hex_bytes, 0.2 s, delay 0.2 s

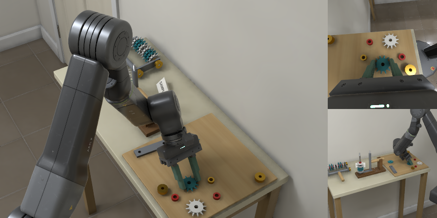R 69 1076 824, 30 84 -46, -83 0 -55, 41. Camera 1102, 0 70 72, 100 0 0

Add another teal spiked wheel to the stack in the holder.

800800800800800800FD0
